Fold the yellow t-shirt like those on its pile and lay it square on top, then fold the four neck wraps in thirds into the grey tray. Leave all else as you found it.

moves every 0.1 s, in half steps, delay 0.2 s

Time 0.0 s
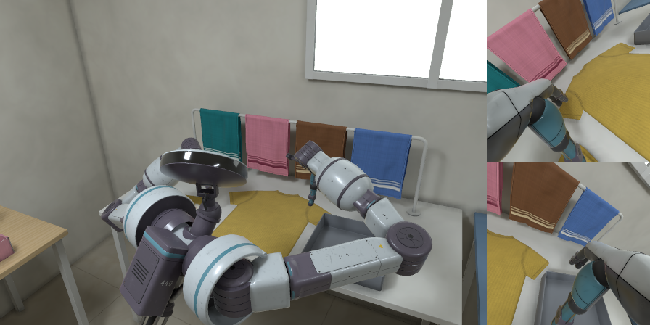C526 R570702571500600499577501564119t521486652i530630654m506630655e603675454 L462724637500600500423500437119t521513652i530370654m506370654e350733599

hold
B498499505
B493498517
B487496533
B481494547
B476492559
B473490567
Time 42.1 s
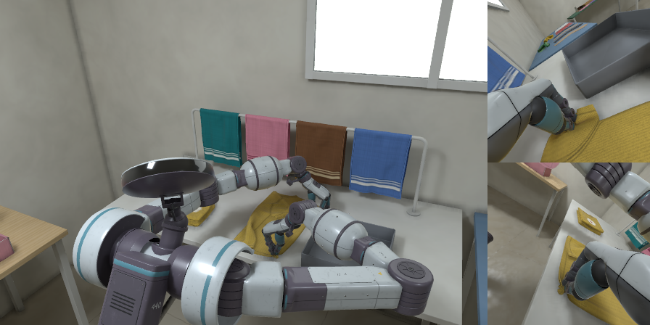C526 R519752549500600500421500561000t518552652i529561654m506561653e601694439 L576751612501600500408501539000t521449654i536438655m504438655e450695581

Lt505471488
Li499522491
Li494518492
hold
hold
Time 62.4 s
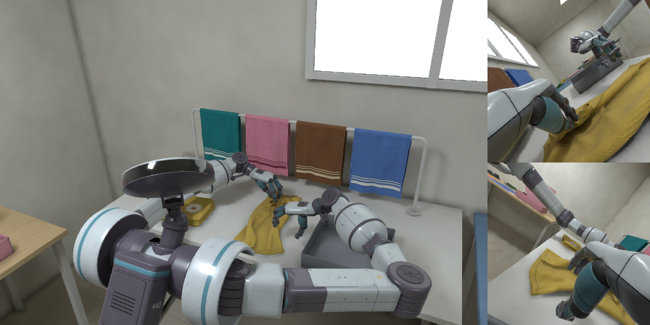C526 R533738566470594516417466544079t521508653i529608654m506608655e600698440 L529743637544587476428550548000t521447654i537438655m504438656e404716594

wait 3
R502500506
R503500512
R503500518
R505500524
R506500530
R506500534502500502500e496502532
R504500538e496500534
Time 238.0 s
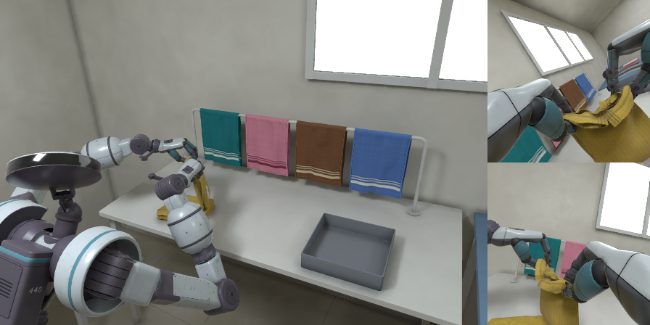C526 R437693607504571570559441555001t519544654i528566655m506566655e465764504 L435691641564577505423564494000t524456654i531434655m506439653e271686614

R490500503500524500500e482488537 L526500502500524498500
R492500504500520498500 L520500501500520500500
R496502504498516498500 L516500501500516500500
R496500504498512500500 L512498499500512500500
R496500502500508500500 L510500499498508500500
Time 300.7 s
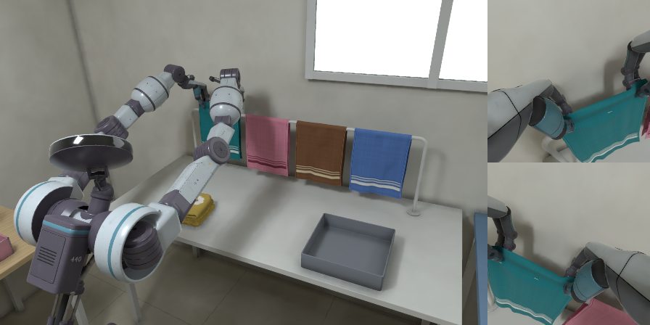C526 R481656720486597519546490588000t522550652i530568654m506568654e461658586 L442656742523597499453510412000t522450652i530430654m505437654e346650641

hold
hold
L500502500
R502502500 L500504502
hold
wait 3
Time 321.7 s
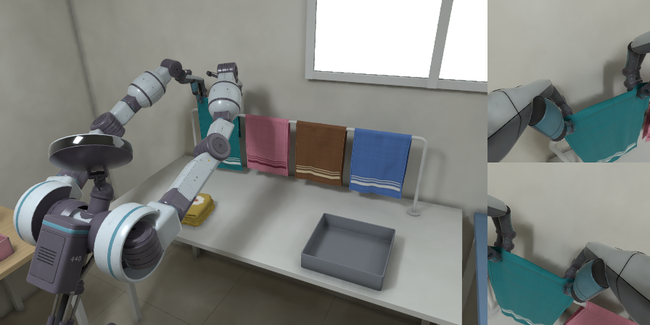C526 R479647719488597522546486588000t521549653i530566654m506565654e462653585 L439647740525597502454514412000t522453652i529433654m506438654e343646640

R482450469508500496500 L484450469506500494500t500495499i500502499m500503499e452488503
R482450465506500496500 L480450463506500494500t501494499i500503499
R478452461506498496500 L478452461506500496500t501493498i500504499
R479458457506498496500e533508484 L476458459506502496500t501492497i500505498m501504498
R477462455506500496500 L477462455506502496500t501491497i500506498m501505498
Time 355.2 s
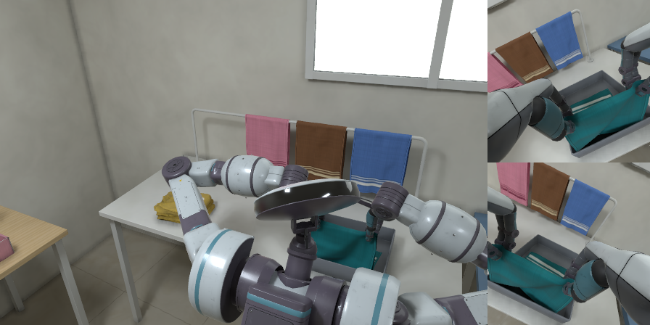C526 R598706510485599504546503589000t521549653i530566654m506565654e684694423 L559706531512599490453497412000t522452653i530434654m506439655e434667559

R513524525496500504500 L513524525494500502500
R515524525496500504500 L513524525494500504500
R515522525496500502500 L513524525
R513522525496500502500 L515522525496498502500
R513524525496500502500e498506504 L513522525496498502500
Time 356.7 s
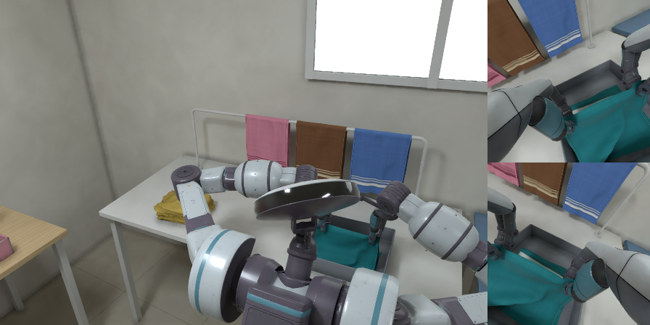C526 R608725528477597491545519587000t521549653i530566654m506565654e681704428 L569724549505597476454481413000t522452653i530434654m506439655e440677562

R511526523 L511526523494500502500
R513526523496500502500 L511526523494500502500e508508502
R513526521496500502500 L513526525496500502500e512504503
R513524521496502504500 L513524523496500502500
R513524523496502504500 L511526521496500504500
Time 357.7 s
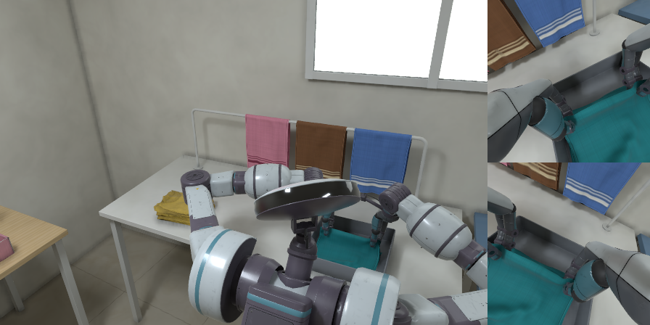C526 R615739541472594480544531584000t521549653i530566654m506565654e678709434 L575739562500594466455470416000t522452653i530434654m506439655e447683564

R511524519496500504500 L511524519496500502500
R509524517 L509522517
R507520514498500502500 L507518514498498502500
R505514512498500500500 L505514512498498502500
R506510508498500500500 L506510508
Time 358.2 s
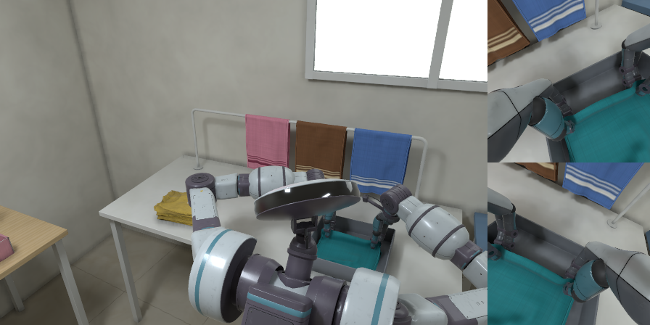C526 R617745545470592476543535583000t521549653i530566654m506565654e676712437 L578745566498592462456465417000t522452653i530434654m506439655e450687564

R504508506 L504508506498500500500e504498500
hold
L500500500
hold
hold
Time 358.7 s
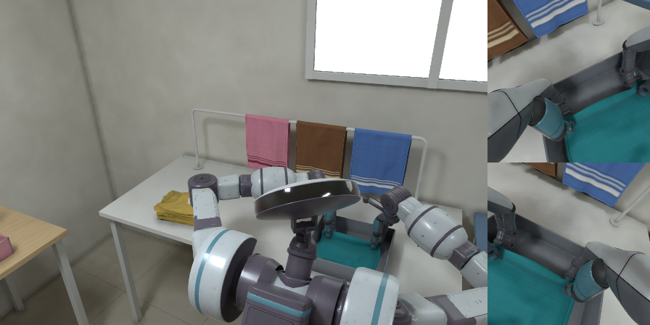C526 R619748548469592475543537582000t521549653i530566654m506565654e675712438 L579748569497592460457463418000t522452653i530434654m506439655e452687565

hold
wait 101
R502500502498500502500 L502500504500502502500
R502500506 L504500506498502502500
R504500508496500502500 L504500508496500502500
R504500508496500502500 L504502508
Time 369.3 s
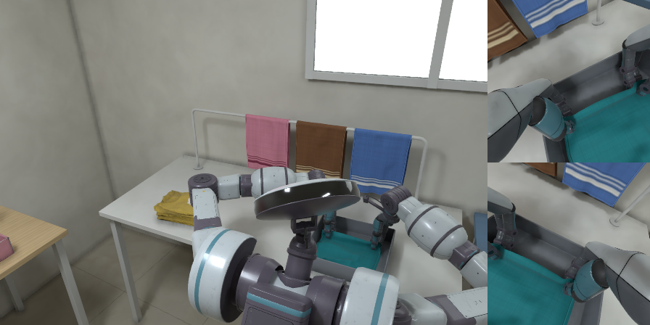C526 R619748548469592474543537582000t521549653i530566654m506565654e675713438 L579748569496592460457462418000t522452653i530434654m506439655e453687565

R504500508 L504500508498500502500
R504500506498500502500 L504500506498500502500
hold
hold
hold
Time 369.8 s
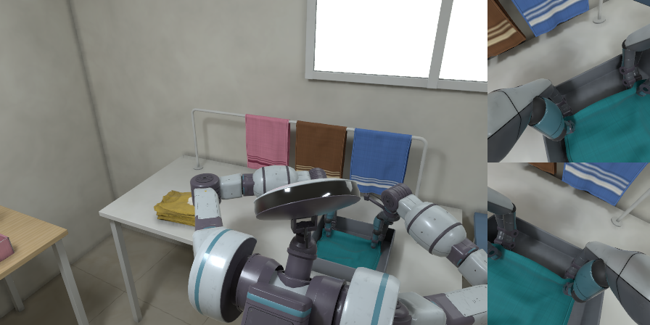C526 R620748550467590472542541581000t521549653i530566654m506565654e674712441 L580748571495590457457459419000t522452653i530434654m506439655e455687565

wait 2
Ri500494498m500498499 Lt500491497i500504498m500503498
R502500500502500498500t501501499i500501499m500504500 L500498500t500499499i500498500m499495500
R502498502t500489500i500512500m500513500 L500498500502500498500t500510501i500488501m500489499
R500498502502500498500t500483501i500517500m500512499 L500498502t499516501i500484501m500483500
R500498502t500484501i500515501m500511500 L502498502502500498500i500486501m500488500
R502498502502500500500m500513501 L502498502m500488501
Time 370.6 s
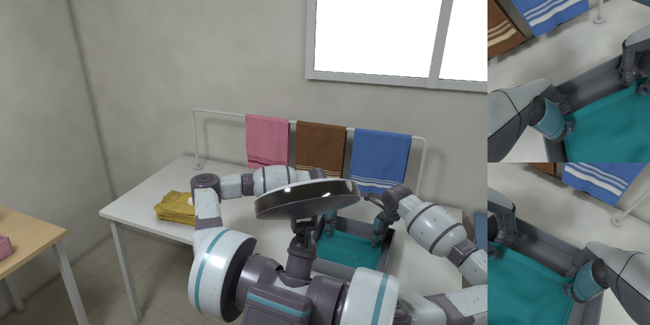C526 R620748550468591472543540581001t522548652i530569654m506569654e674712441 L580748571495591458457460419001t522454652i530430654m506434654e454687565

R502498502502500500500m500512501 L502498502502500498500i500497500m500491501
R502498502502500498500m500510501 L502498502504500498500m500492500
R500498502506500496500 L502498502506500498500m500495500
R500496504508500494500m500502500 L500498504508500496500
R502496504510500495500m500499500 L502496504510500495500
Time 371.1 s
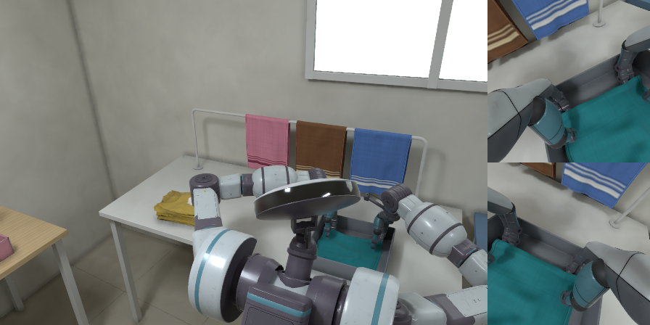C526 R620748551469592474543537582034t522532653i530584655m506588654e675712440 L580747572497592460457463418032t521468653i530416655m506415655e454687565

R504496504510500495500m500498500 L502498504510500495500m500501500
R504498504510500495500m500497500 L502498504510500495500
R502500506510500495500m500497500 L502498506510500495500m500502500
R502500504510500495500m500498500 L504498506510500495500
R502498504510500495500 L504498504510500495500e490496499
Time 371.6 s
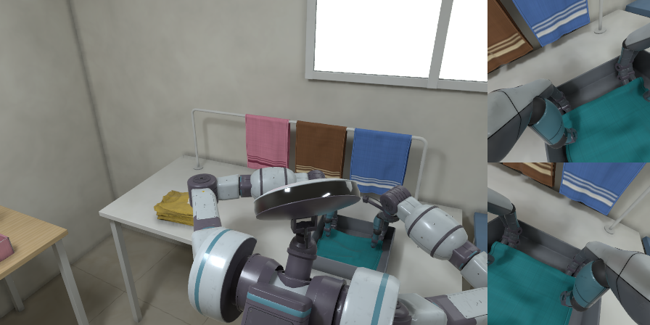C526 R621747552474595483545528585034t521531653i530584655m506587654e675713438 L581747573501595469455472415033t521468653i530416655m506414655e452687565

R502498504510500495500m500499500e507496488 L502498502510500493500
R502496502510500495500 L502496504510500495500
R502490502 L500494504506500496500m500499500
R502490502 L502490502
R502484504 L502482502
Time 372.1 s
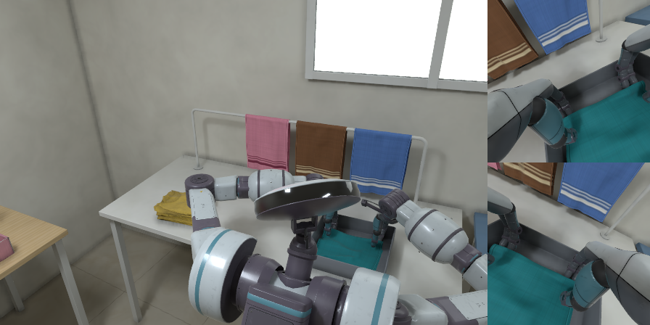C526 R621746554479597492546517587032t521531653i530584655m506584654e677713435 L582746574506597478454483413032t521468653i530416655m506416654e449687564

R502476502 L502476504
R500470502 L500472502m500499500
R500470502 L500470500
R500470502 L500468500e504480500
R502472502 L502470502498500502500
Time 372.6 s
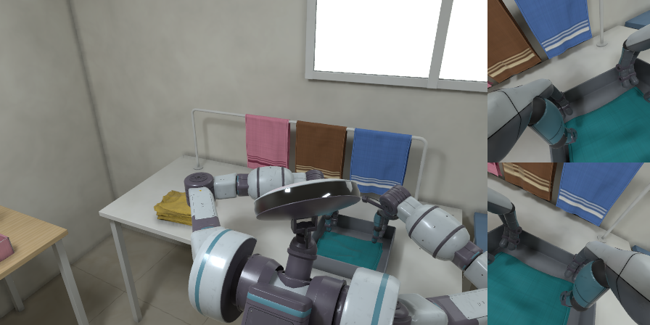C526 R622741554479598493546516587032t521531653i530584655m506584654e677711436 L582741575507598479454484413032t521468653i530416655m506415654e449685564

R502470502498500502500 L502470504496500504500
R502470502496500504500 L502472502
R502468502494500504500 L502470502496500502500
R500468502494500502500 L502468502494500502500
R500466504496500502500 L502466504494500504500
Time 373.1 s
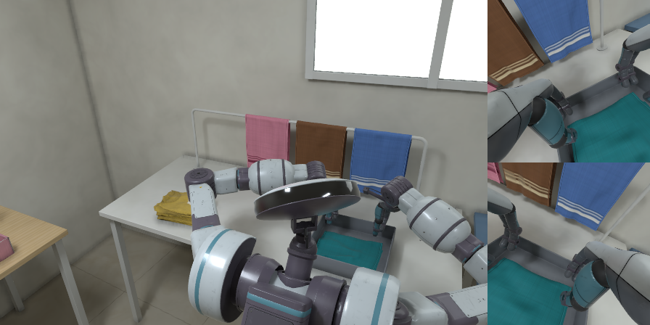C526 R622734555478597492546517587032t521531653i530584655m506584654e677707438 L582734576505597477454482413032t521468653i530416655m506415654e450681564

R502466504496500502500 L502464502496500504500e510480503
R502466502494500504500e499476516 L502464502496500504500e508476500
R502464502494500504500 L502464502496500502500e510480501
R502458504496500502500 L502460504496500502500e510482501
R500464502494500502500 L500464504494500504500e510482501
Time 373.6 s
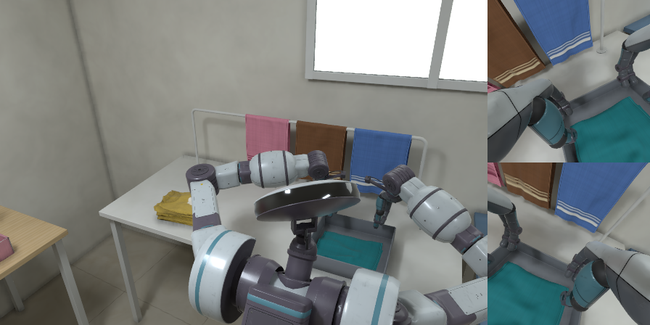C526 R622725555475596487545524586032t521531653i530584655m506584654e676703443 L583724576503596472455476414032t521468653i530416655m506415654e453676565

R502460504496500502500 L502460504494500502500
R502460502496500504500 L502460502496500502500
R502460502494500504500 L502458502496500504500
R502460502 L502458502496502504500
R500474502 L500476502
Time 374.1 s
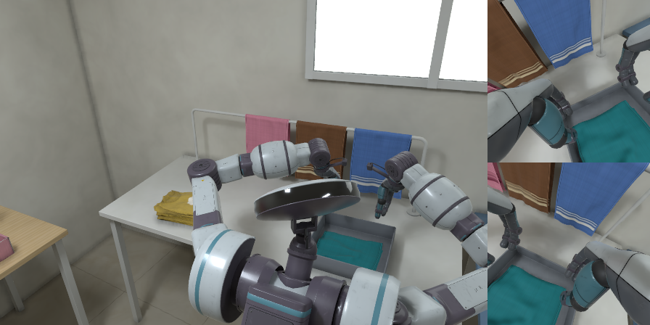C526 R622713556473595483545528585032t521531653i530584655m506584654e675697447 L583713577501595468456472415032t521468653i530416655m506415654e455672565

R500492502498500500500 L500492500498500500500
R500500500
hold
R500498500t500498500i500502500m500502500 Lt500502500i500499500m500499500
R502492504502500500500t500496500i500504500m500504500 L502492502t500504500i500496500m500496500
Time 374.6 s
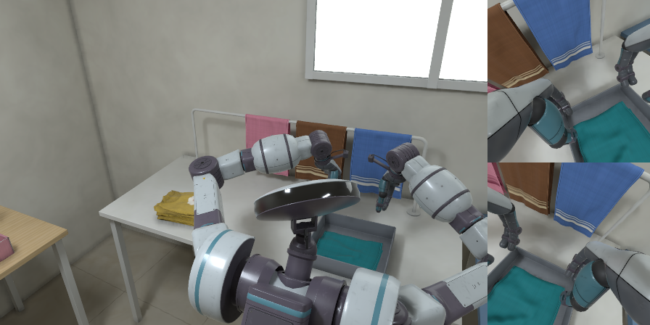C526 R623708556472594480545531584032t521531653i530584655m506584654e674694450 L583707577500594466456469416032t521468653i530416655m506415654e457669565

R504486508 L504484508502500498500m500497500
R507476510504500498500t500498500 L507476512504500496500
R511468515506500498500 L509470517504500496500e506480498
R515460519508500498500 L513462521506500496500
R517456523508500498500e498474508 L517454523506498494500
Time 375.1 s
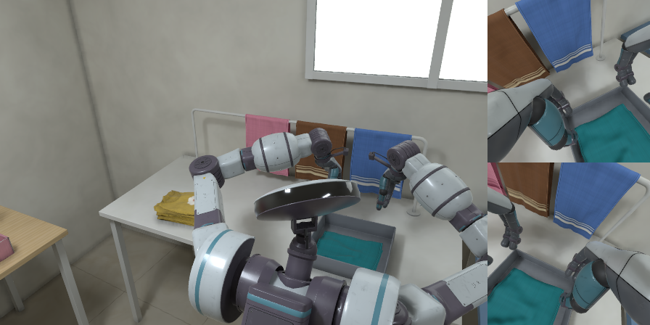C526 R624705558473594482545529584040t521528653i530588655m506588654e674693451 L584704579501594467455471416040t521472653i530412655m506412654e458668565

R518452529510500499500 L518450529506498492500
R520446533510502497500 L520444533508500492500
R522444535510502497500 L520446537508500492500
R524444537512500497500 L522446537508500492500
R526448538512500497500 L524448537509498490500
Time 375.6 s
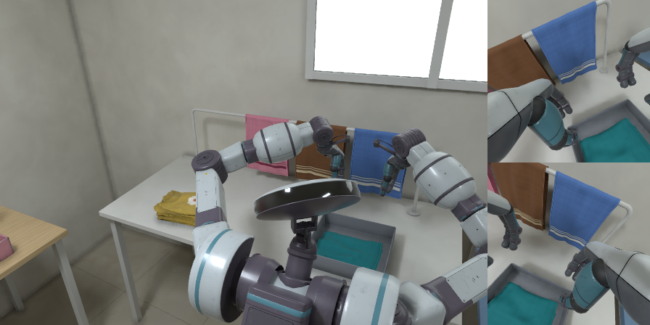C526 R628694564473596489545523586040t521528653i530588655m506588654e673686454 L588693585505596472455477414040t521472653i530412655m506412654e461663565

R524448537512500497500 L524448539511498491500e518476497
R524446539512502497500 L524448541510500493500e522476497
R526448542510502497500 L526448542508500494500e528474496
R527446544508500494500e485464523 L528446542508500494500
R527452546508500494500 L527448544508500496500
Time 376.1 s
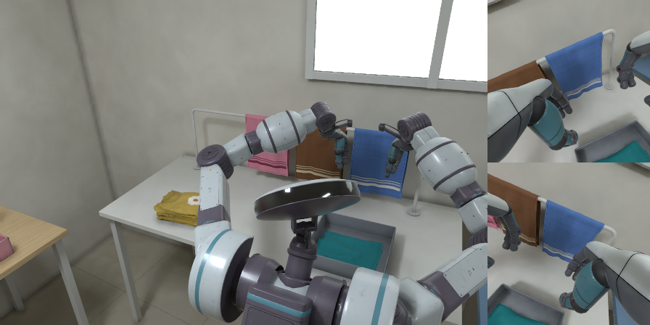C526 R635678576476597499546512588040t521528653i530588655m506588654e670679459 L595677597513597480453488412040t521472653i530412655m506412654e467657564

R527440546510500495500 L527442548508498494500
R527448546508500496500 L527450546508498494500
R529450548508500496500 L529452548510500495500
R529456550510500495500 L531458550510500497500
R531466552510502495500 L531466552508500496500
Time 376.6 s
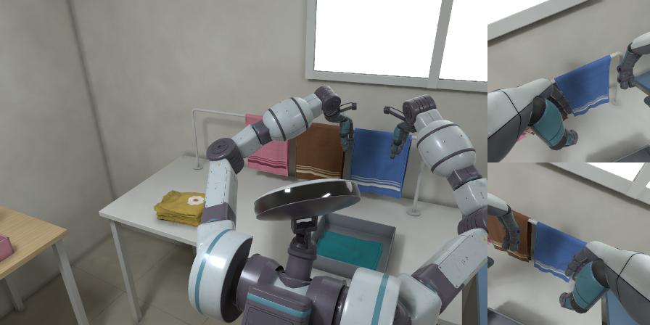C526 R643663589480598506546504589040t521528653i530588655m506588654e664670467 L603663610517598486453496412040t521472653i530412655m506412654e477651563

R533474552508502494500 L531474554508500494500
R531486554508500494500e474478525 L531486556510498495500e543488493
R531496556508500494500 L533496556508498496500
R535498556508502496500 L535500556508500496500
R535502558508502496500 L535504558508500496500
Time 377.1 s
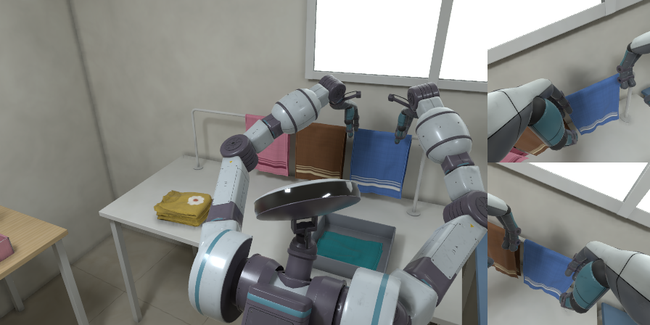C526 R651655603483598512546497589040t521528653i530588655m506588654e656663475 L611654624520598493453504412040t521472653i530412655m506412654e490647560

R533504556506500496500 L531506556506498496500
R527502552506500496500 L529504550506498496500
R521498543506500496500 L523500543
R518500535 L520500535506500498500
R516500527504502496500 L516500527
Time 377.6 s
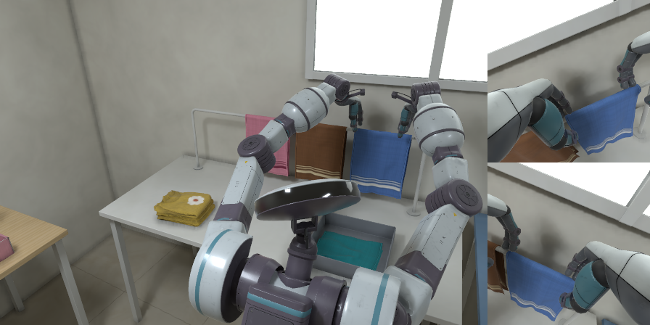C526 R660655618485597517546491588040t521528653i530588655m506588654e646658484 L620654639523597498454509412040t521472653i530412655m506412654e507647557

R513500521 L513502521
R507500512
hold
hold
R498502500 L500500502
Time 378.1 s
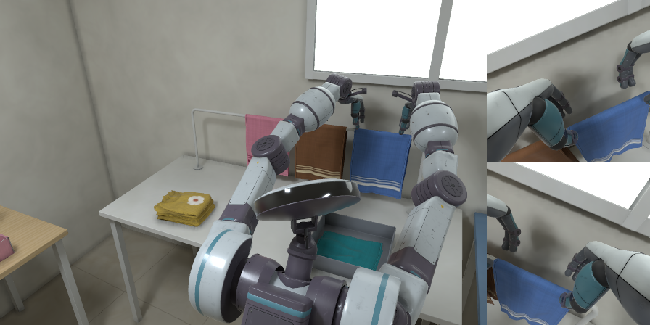C526 R664655625487597520546488588040t521528653i530588655m506588654e638654490 L624654646523597500453511412040t521472653i530412655m506412654e517646553

hold
hold
R500500500
hold
hold
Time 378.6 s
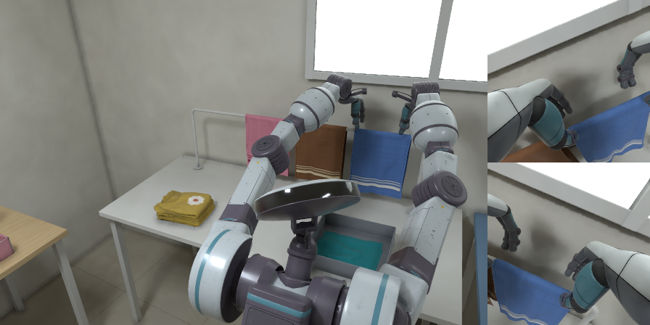C526 R664655625487597520546488588040t521528653i530588655m506588654e638654489 L624654646523597501454512412040t521472653i530412655m506412654e517646553

R498498500
hold
R500500500
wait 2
R502508498 L502508498
R504516496498500502500 L504516496498500500500
R506524496 L506524498
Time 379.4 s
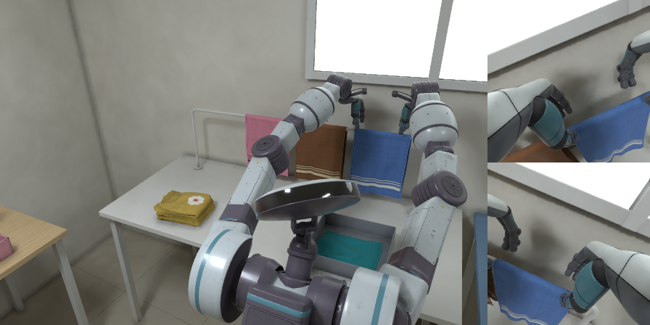C526 R663655625487597520546488588040t521528653i530588655m506588654e638654489 L624654646523597501454512412040t521472653i530412655m506412654e517646553

R506526498496500502500 L506526498496500502500
R508528496496500502500 L506528496
R506526496496500502500 L506528494496500502500e500504502
R506524494496500502500 L504524496496500502500
R502518496 L504516498
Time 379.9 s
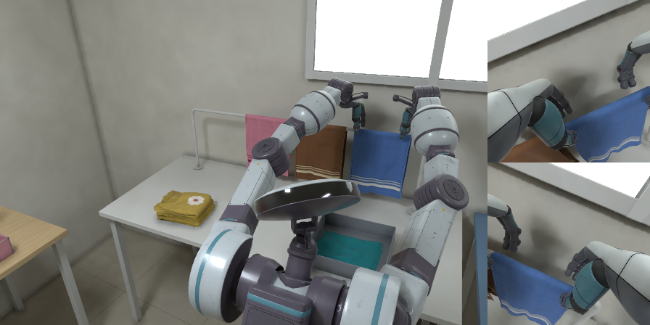C526 R665660624486597518547491588040t521528653i530588655m506588654e640658489 L625660645523597498454509412040t521472653i530412655m506412654e517649554

R502510498
L500504500
hold
hold
Rt500504500i500496500m500497500 Lt500495500i500505500m500503500
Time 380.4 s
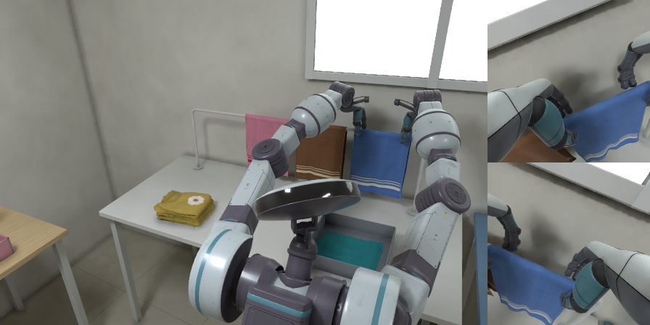C526 R666665623485598516547493588040t521528653i530588655m506588654e641660488 L626664644522598497454507412040t521472653i530412655m506412654e517650554

Rt500505500i500494500m500495500 Lt500493500i500506500m500505500
Rt500505500i500494500m500495500 Li500506500m500505500
Rt500504500i500494500m500495500 Lt500495500i500506500m500505500
Rt500504500i500494500m500495500 Lt500496500i500506500m500505500
Ri500494500m500495500 Lt500496500i500506500m500505500
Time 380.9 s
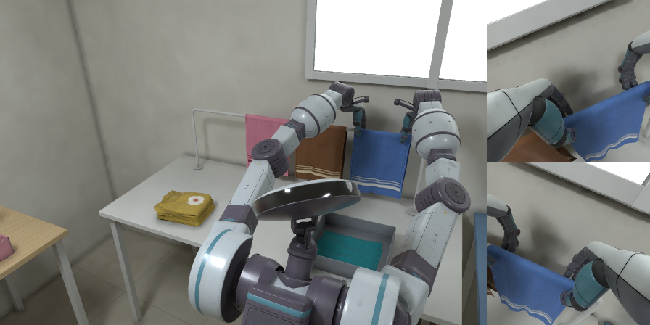C526 R666665623485598516547493588031t521532653i530583655m506584654e641660489 L626664644522597497454507412029t521466653i530417655m506416654e517650554

Rt500504500i500494500m500495500 Lt500495500i500506500m500505500
Rt500504500i500494500m500495500 Lt500495500i500506500m500505500
Rt500504500i500492499m500495500 Lt500495500i500507500m500505500
Rt500504500i500491499m500495500 Lt500495500i500508499m500505500
Rt500504500i499496499m500495500 Lt500493500i500505499m500505500
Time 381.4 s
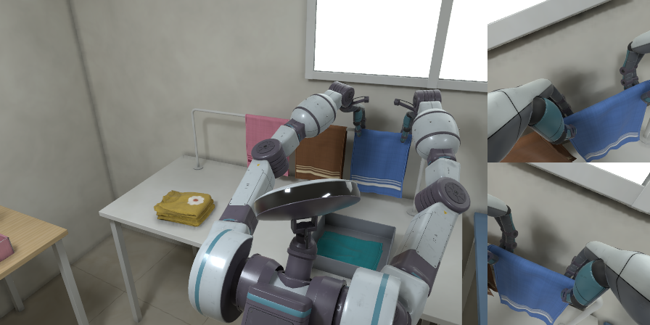C526 R666665623485598516547493588018t522538653i530576656m506576655e641660489 L626664644522597497454507412015t521460654i530425655m506424655e517650554

Rt500505500m500494500 Lt500497499m500505500
Rt500506499m500494499 Lm500506499
Rt500507500m500492499 Lm500507499
Rt500505499i500493498m500496498 Lm500507499
Rt500509497i500490497m500495497 L500498498t501494498i500506498m500503498
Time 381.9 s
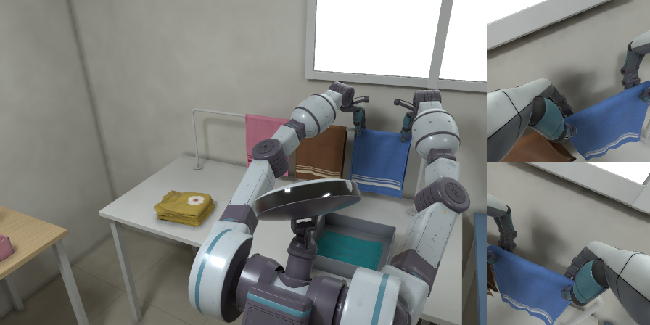C526 R666665623485598516547493588013t522540654i530575656m506572656e641660489 L626664645522597497454507412011t521460654i530427656m506429656e517650554

Rt501514495i500486496m501493496 Lt501490497i500509497m501503497
Rt501515496m501492497 Lt501486496i499512496m501504497
Lt501485496
Lm500505498
hold
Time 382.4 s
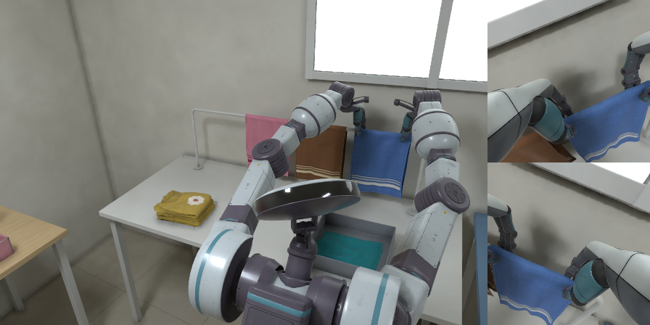C526 R666665624485598516547493588010t521541654i530574656m506570656e641660489 L626665645522597497454507412009t521459653i530428656m506431655e517650554

hold
hold
hold
hold
hold
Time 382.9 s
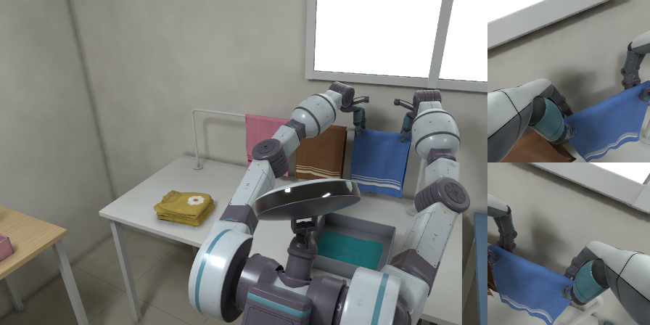C526 R666665623485598516547493588010t521541654i530574656m506571656e641660489 L626665645522597497454507412009t521459653i530428656m506431655e517650554

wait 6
L498494496
hold
hold
R498494496 L498492496
R498492496 L498490496
R498490496 L498488496
R498488496 L498486496
R498486496 L498484494500500500500
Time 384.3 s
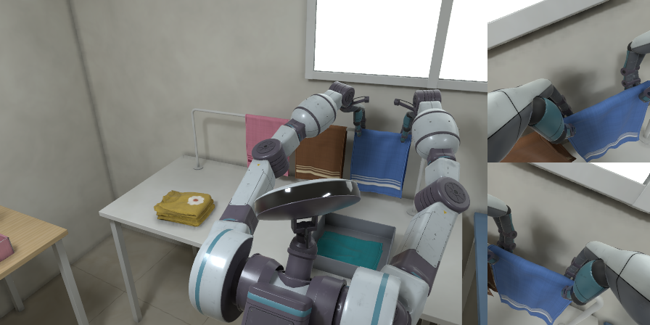C526 R666665624485598516547493588010t521541654i530574656m506570656e641660489 L626665645522598496454507412009t521459653i530428656m506431655e517650554

R498484496 L498482494
L498480494
R496482494 L496478494
R496480494
L496480494
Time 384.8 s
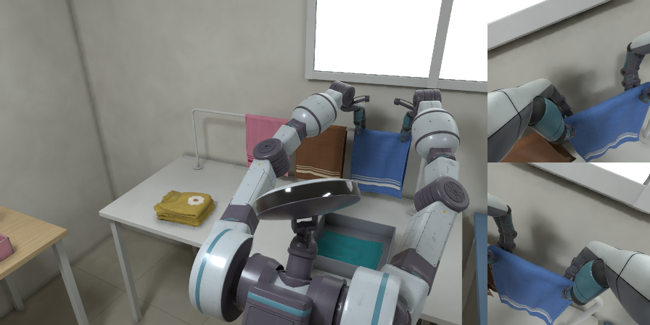C526 R666665624485598515547493588011t521539655i530572656m506570656e641659489 L627664645522598496454507412010t520460654i530428656m506431656e518649553

R496480492i499488496
R496480492 L496482494
hold
R496482494 L494486494
R498486494
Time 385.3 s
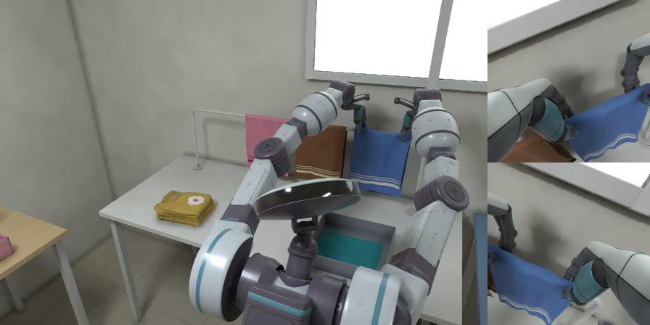C526 R666663624485598516547493588013t521538655i530572656m506572657e640658489 L627662645522598496454507412014t520462654i530428656m505428657e519648553

R498490494
R498498496t502516495i500491497 L498504496t502488497i500507498
Rt500505498i500497499 L500510500t501497499i500502499m501506497
R502512500t501506498i500496499 Li500502499
Rt501507498 L500506498
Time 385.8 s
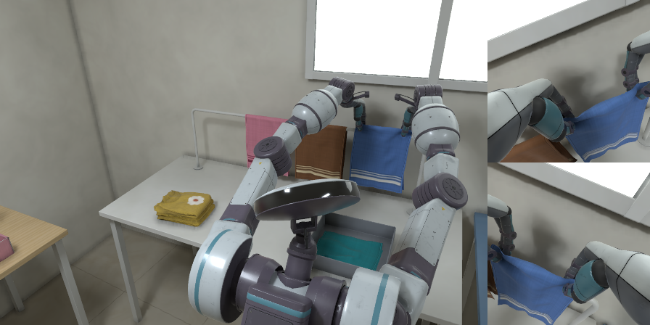C526 R665659623486598517546492588000t521548652i529566654m506571656e639656489 L626659644522597497454508412001t521453652i530434654m505429656e520647552

R500508496t501508498i500495498
L500506498
R500508498 L498504500
R500508498
L498504498
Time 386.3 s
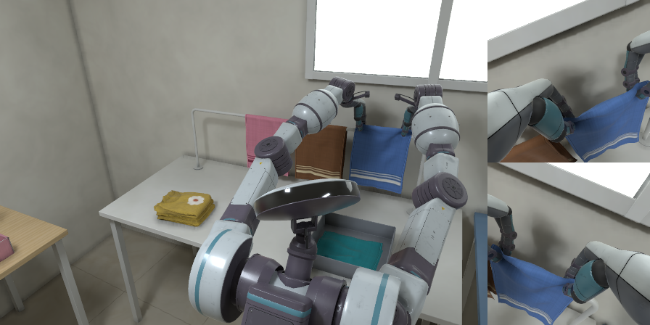C526 R666659623486598517546492588000t521548652i530566654m506570656e639656489 L626659644522597497454508412001t521453652i530434654m506429655e520647552

R500506498 L498504498
L498504500
R500506498 L498502500
Lt500496499i500503499
R500506498 Li500504499m500504499
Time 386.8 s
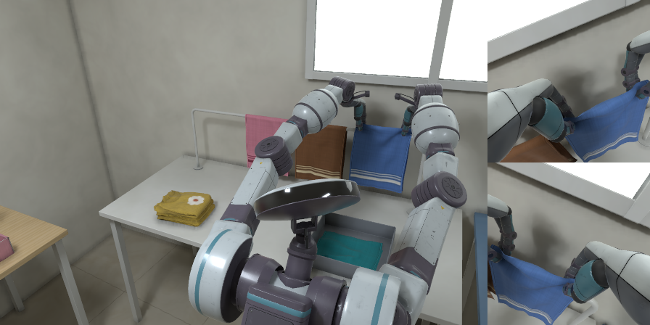C526 R666659623486598517546492588000t521548652i530566654m506569655e638655490 L626658644522597497454508412000t522453652i530434654m506431655e520647552

R500506498i500494498 L498502500t501495499
R500506498 Lt501494498i500505498m500505498
R500506498t500503499i500497499m500497498 L500500500t501493498i500505498
R500504498 Lt501492498
Rm500497499 L498500498
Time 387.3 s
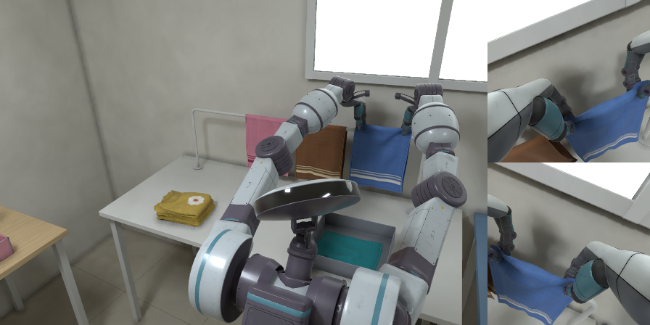C526 R666658623485598516546492588000t521548652i530566654m506567655e638655490 L626658644522597497454507412000t522453652i530434654m506431655e521646551

R500504500 L498500498t501494499
R498502500 L500498498t501493498
L500498498t500498499i500503499m500503499
R500502498 L500498498m500503499
R500502500
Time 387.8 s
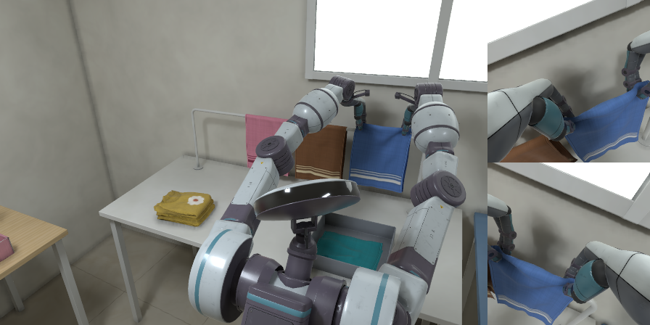C526 R666658623485598516547492588000t521548652i530566654m506566654e638654490 L626658644522598497454507412000t522452652i530433654m506432654e521646551

R500500500 L500498500
L500498500t500498500
R500498498
L500498500
R500498500t501502499 L500496500
